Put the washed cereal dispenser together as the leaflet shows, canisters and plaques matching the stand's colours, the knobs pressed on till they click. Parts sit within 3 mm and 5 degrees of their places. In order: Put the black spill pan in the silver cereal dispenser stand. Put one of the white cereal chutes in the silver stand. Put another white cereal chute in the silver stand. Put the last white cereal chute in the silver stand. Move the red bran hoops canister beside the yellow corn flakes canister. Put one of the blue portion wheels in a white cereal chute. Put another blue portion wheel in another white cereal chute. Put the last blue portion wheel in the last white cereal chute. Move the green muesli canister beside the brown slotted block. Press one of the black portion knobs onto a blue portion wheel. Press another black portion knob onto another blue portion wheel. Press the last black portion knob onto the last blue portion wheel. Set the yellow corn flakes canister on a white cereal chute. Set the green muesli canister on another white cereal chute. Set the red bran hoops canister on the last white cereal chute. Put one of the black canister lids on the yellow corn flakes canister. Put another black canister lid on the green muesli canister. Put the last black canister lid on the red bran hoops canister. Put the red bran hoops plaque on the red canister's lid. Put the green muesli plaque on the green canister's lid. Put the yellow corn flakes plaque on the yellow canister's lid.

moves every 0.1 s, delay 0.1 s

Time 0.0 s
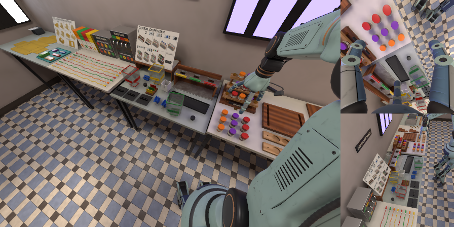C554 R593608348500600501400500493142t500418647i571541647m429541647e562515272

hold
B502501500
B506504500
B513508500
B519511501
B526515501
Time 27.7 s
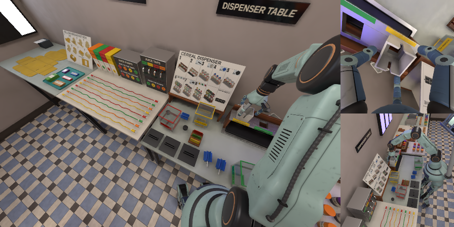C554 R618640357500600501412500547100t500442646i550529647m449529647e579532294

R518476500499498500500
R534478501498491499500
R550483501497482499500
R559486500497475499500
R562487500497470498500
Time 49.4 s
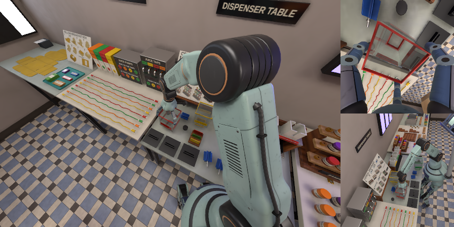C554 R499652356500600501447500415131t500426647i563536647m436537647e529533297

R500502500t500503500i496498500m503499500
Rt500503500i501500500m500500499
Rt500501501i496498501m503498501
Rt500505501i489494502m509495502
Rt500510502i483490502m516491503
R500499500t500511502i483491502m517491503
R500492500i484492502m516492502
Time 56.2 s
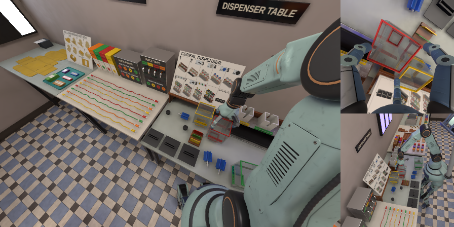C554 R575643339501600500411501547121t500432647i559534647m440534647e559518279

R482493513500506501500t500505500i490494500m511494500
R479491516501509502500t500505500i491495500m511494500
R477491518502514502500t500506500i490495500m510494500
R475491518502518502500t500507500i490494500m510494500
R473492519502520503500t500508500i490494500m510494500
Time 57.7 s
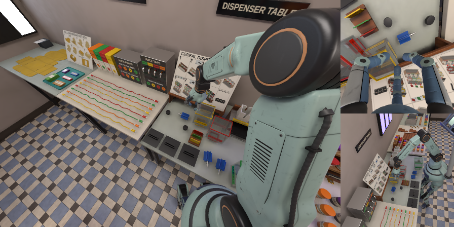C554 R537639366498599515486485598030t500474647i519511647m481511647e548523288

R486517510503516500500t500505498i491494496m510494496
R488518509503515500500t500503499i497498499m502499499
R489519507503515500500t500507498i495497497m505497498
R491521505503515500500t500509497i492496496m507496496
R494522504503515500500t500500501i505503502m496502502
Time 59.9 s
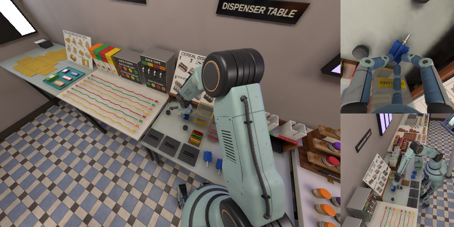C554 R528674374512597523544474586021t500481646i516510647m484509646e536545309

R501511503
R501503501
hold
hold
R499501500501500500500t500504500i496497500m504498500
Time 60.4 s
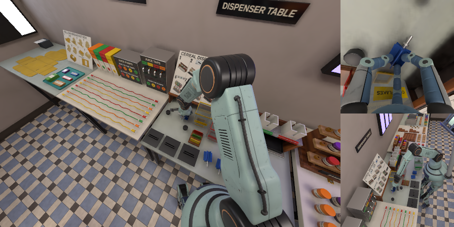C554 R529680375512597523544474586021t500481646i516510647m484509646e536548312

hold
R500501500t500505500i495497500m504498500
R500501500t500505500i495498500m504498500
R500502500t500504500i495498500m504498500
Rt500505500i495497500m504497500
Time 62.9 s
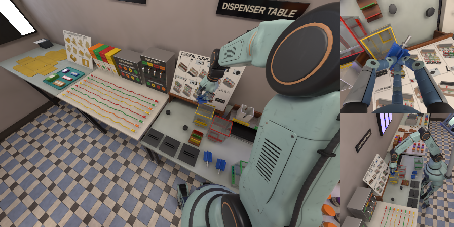C554 R554625370495599513470487594000t500491645i504504646m495504646e554522286

R562496488496473497500
R563496489496473497500
R562496489496474496500
R562496488497476496500
R561497488498479496500
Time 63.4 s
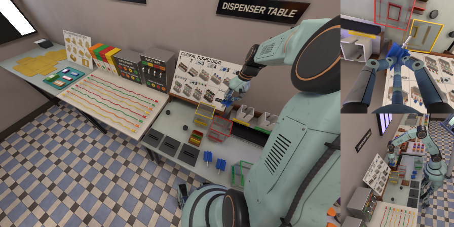C554 R589622363496600503427495568000t500491645i504504646m495504646e565523287

R558500489498484497500
R551504491499489498500
R535509494
R518511496500498499500
R506507498
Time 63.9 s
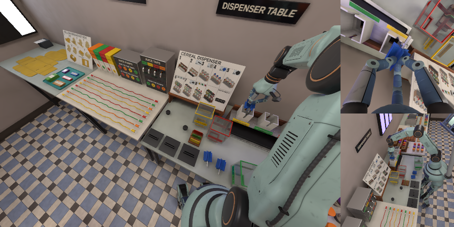C554 R617624358499600500412499547000t500491645i504504646m495504646e576527289

hold
hold
R500508500500499499500
R500516499
R500519499499499499500
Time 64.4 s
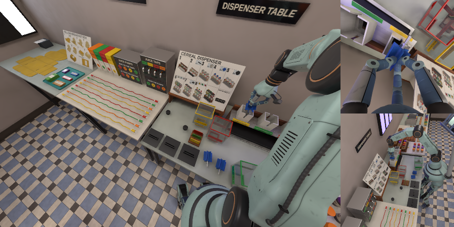C554 R619627357500600500411500546000t500491645i504504646m495504646e578528290

R500520499
R500522499500500500500
R500523500
R501520500
R500515500
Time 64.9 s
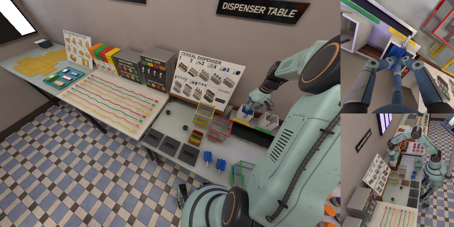C554 R619639357501600500411501545000t500491645i504504646m495504646e580532293

hold
R500502500
hold
hold
R500499500t500523485i472483474m528483475
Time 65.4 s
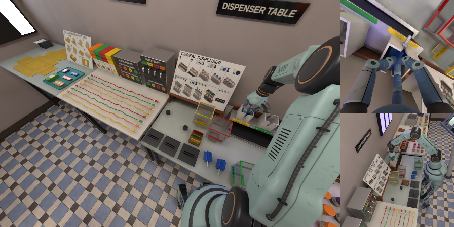C554 R619643357501600500411501545000t500491645i504504646m495504646e580533295

R500498500t500508496i489493493m511494493
R500497500t500499500i501500500m499500500
R500497500t500497500i502501500m498501500
Rt500496499i504502499m496502499
hold
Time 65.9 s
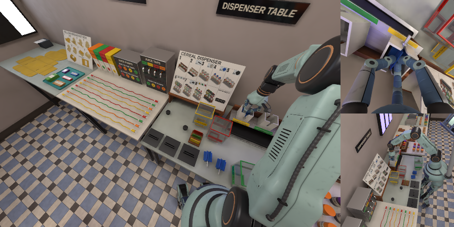C554 R619642357501600500411501545004t500488646i507505647m492505646e580533294

Rm498501500
Rt500501501i504502501m497501501
R500499500i505502501m496502501
R500492500i505502501
R499484499i505502501m496501501
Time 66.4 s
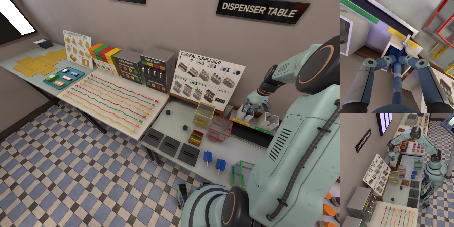C554 R619641357501600500411501545010t500487646i510507646m490507646e580532294

R494476497t500499500i502500500
R485471495500499500500i500499500
R466478488499497499500t500498500
R448490482498495497500
R440500479498492496500
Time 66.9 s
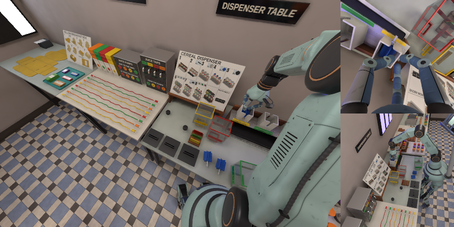C554 R608629353502600499409502542014t500486646i513508646m487508646e573525287

R438506478498491496500
R438510478498491496500
R438512478498490495500
R439515479498490495500
R440517479498491496500
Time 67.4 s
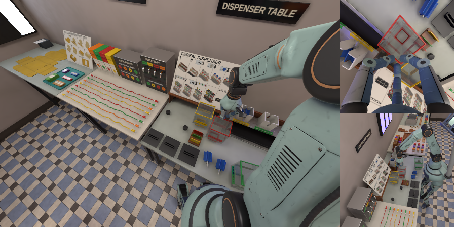C554 R574634341513599497404513526014t500485646i513507646m487508646e557517277

R441520479498491496500
R443523480499491496500
R445530480499491496500
R450536482499491496500
R460542486499493497500
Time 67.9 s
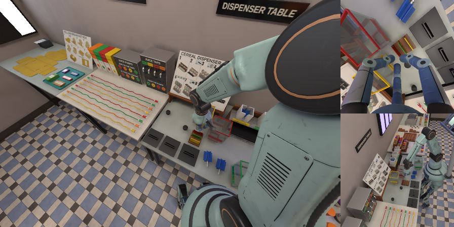C554 R543647329523597498403523508014t500485646i513507646m487508646e546517278

R472545490500495498500
R485535495
R494524497
R499511499
R501504500
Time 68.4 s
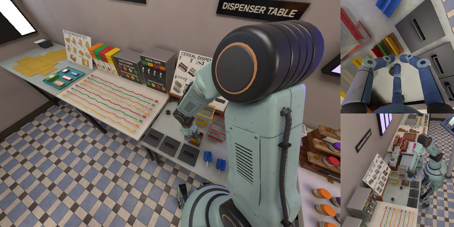C554 R532666325526597499403526502014t500485646i513507646m487508646e534527291

hold
hold
B499500499
B493500490
B481500473
B468500455
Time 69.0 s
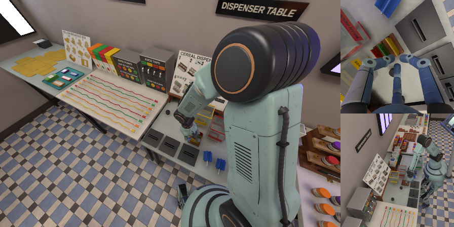C554 R532666325526597499403526502014t500485646i513507646m487508646e534528291

B460501444
B458501442
B462501446
B471500458
B482500475
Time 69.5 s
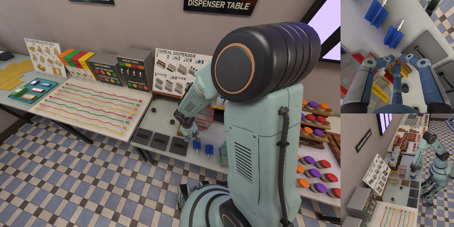C554 R532666326525597500403525502014t500485646i513507646m487508646e534528292

hold
hold
hold
hold
hold
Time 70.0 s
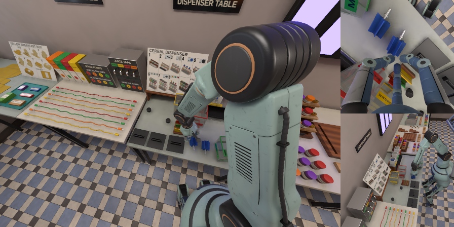C554 R532666325525597500403525502014t500485646i513507646m487508646e534528291

hold
hold
R501505501
R501510501
R500512501
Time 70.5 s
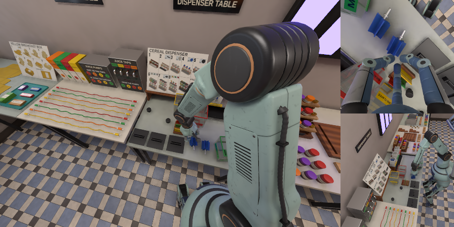C554 R532667326526597500403526502014t500485646i513507646m487508646e534528292

R500511500
R500506500
hold
R500500500
hold
hold
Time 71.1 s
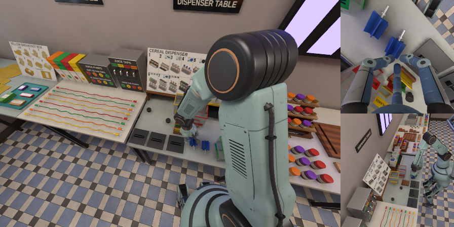C554 R533671326526597500403526502014t500485646i513507646m487508646e533531295

R501505500t500496500i504502500m497502500
R502510499500499499500
R504515499500498499500
R505518499
R504516499
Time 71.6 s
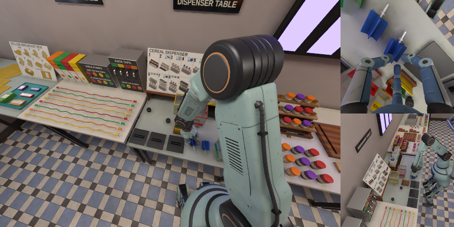C554 R534676325526596500404526501021t500481646i516509646m484509646e532534298

R503512500
R502505500
hold
R500500500
hold
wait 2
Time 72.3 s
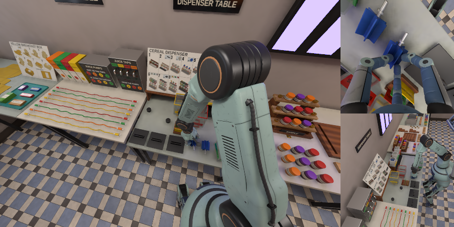C554 R535681325526596500404526501022t500481646i517510646m484509646e531538302

R500500500499499501500t500504500i496498500m504498500
R500501500
Rt500504500i496498500m504497500
R501501500t500504500i496497500m504497500
R501501500t500504500i496497500m504497500
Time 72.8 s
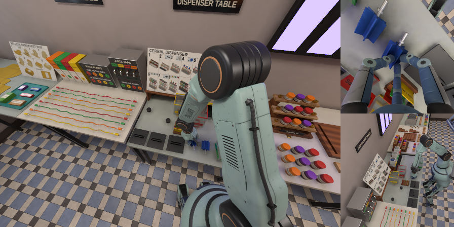C554 R535681325526597499403526500013t500486646i513507647m488507647e532538302

R500501500t500504500i496497500m505498500
R500501500t500499500i495498500m505498500
Ri495497500m505497500
Ri495497499m505497499
Rt500507498i492495495m508495495
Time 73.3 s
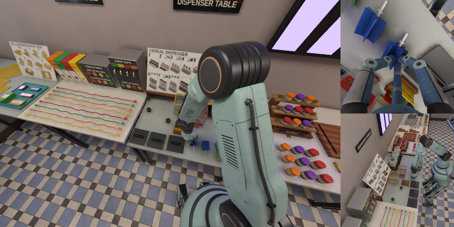C554 R535681325526597499403526500004t500486646i508504648m493504648e532538302

R500499500t500519490i478487482m522487482
R500492501501500500500t500529480i467481466m533481466
R501482502502500499500t500530478i465480463m535480462
R506471506504501498500t500530478
R513461512505503497500t500529479m534480464
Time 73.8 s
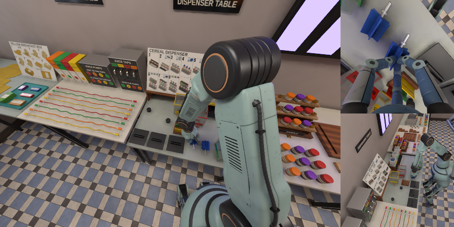C554 R536676326527596502404527500000t500490645i505502645m496502645e532535299

R526455515504505496500
R537451516503508495500
R546452515500510495500
R550456513498511497500
R553459513497511499500
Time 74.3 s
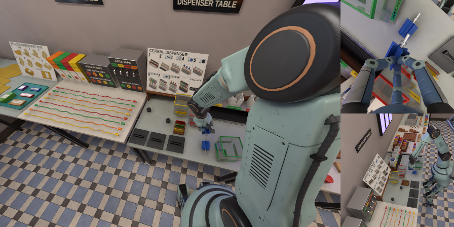C554 R555651334533594502407533515000t500490645i505502645m496502645e544522285

R555461515496511501500
R556464520496511504500
R554467525497509507500
R552470533498506509500
R549474539500503510500
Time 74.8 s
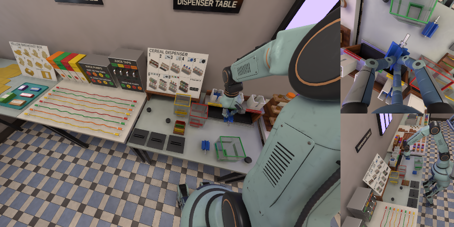C554 R584630345524597490408526530000t500490645i505502645m496502645e556519280

R545479545503500510500
R540483548504497510500
R535489549505495509500
R531495548506495507500
R526503546505496505500
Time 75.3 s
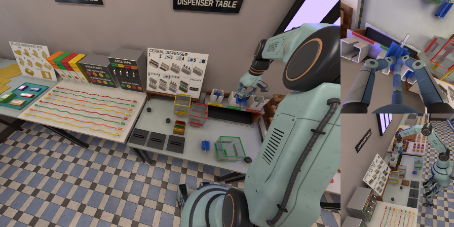C554 R606621370505600496404506528000t500490645i505502645m496502645e571530294

R521509543504496503500
R513511533502497502500
R506510522
R502506511
R500502503
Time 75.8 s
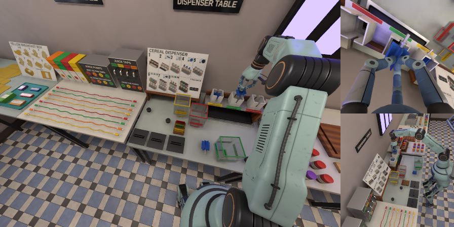C554 R614625387500600499403500523000t500490645i505502645m496502645e580548308

hold
R499500500501499500500
hold
hold
R501507500500502499500
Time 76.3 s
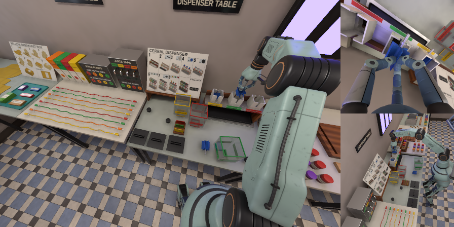C554 R614625388500600500402500522000t500490645i505502645m496502645e581548309

R501515500500504499500
R500519500
R500520499
R500522499
R500523500
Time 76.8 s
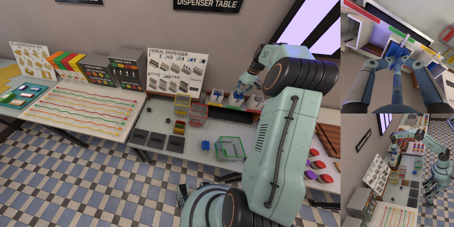C554 R614634388501600500403501525000t500490645i505502645m496502645e581550310

R500520500
R500514500
R500508500
hold
R500503501
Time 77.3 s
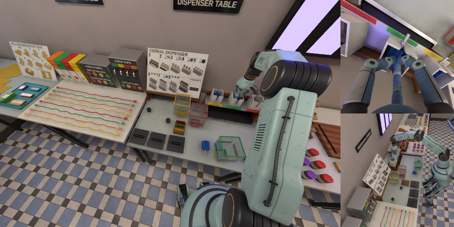C554 R615642388501600500403501525000t500490645i505502645m496502645e582552312

hold
Rt500523485i472485475m528484475
Rt500508496i489494493m511494493
R500498500t500499500i501500500m499500500
R500497500t500497500i502501500m498501500
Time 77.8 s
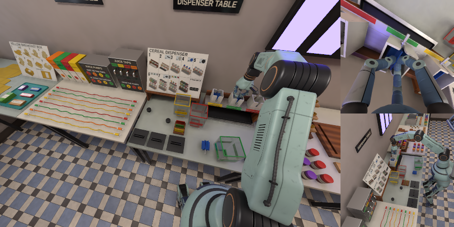C554 R614642388501600500403501525000t500489646i506503646m495503646e581553312

R500497500t500497499i502501499m497501499
hold
hold
Rt500501501i504503501m496503501
Rm496503501
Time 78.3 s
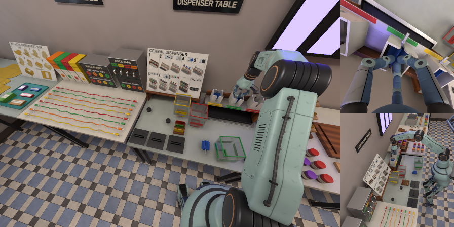C554 R614641388501600500403501525006t500485645i508504645m492504645e581552311

R500499500m495503501
R500493500499500501500
R500485500m495502502
R497477496m498501501
R492472491500500499500t500499500
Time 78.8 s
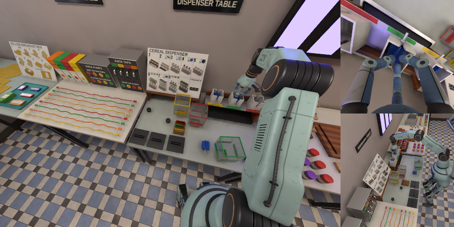C554 R614637387500600499403500525012t500486646i512507646m487508646e581552311

R482478481i501501500
R473489472499500498500
R469498466499500497500
R466504464499499497500
R464508461498500497500i500500501
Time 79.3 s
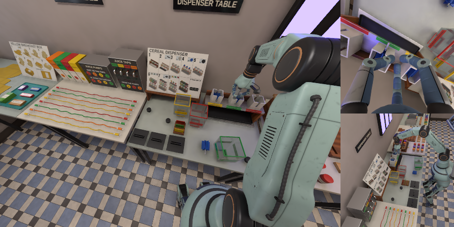C554 R602630374504600500403504525014t500485646i513507646m487508647e573535300

R461511458498500496500
R460513457498499495500
R458516455498499495500
R459518455498500496500
R459520455498500496500
